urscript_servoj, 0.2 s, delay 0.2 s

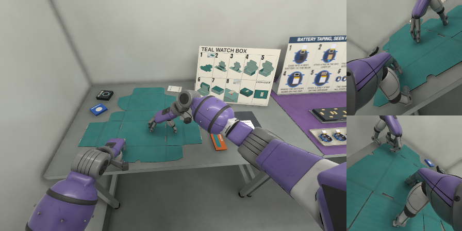R joints 54 25 -40 69 70 -64 -52, 534 -103 866, 2 2 -100, 37 93 3, 96, tips 13 -9 123, 21 106 124, 4 106 126, -13 107 122. L joints 23 19 -29 109 8 -67 20, 454 89 862, 8 -2 -100, -96 26 -8, 22, tips 17 -21 106, 17 -73 108, 6 -44 74, -10 -40 66. Torso joints 511. Base. Head -17 46. Camera 113 -24 1407, 67 -21 -72, -29 -96 0
servoj([0.9441, 0.4332, -0.6999, 1.2036, 1.2262, -1.1197, -0.9002]) # right
rq_move(0) # right
set_thumb([0.013, -0.009, 0.123]) # right
set_index([0.021, 0.106, 0.124]) # right
set_middle([0.004, 0.106, 0.126]) # right
set_ring([-0.013, 0.107, 0.122]) # right
servoj([0.4032, 0.3368, -0.5009, 1.9006, 0.1430, -1.1712, 0.3468]) # left
rq_move(197) # left
set_thumb([0.017, -0.021, 0.106]) # left
set_index([0.017, -0.073, 0.108]) # left
set_middle([0.006, -0.044, 0.074]) # left
set_ring([-0.010, -0.040, 0.066]) # left
set_torso([0.511])
set_base([0.000, 0.000, 0.0000])
set_head([-0.2992, 0.7997])

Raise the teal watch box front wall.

servoj([0.9013, 0.4621, -0.7060, 1.2890, 1.2145, -1.1281, -0.8631]) # right
set_thumb([0.018, -0.008, 0.123]) # right
set_middle([0.006, 0.104, 0.126]) # right
rq_move(196) # left
set_index([0.017, -0.072, 0.107]) # left
set_middle([0.006, -0.044, 0.075]) # left
set_ring([-0.010, -0.040, 0.067]) # left
set_base([0.000, 0.000, -0.0001])
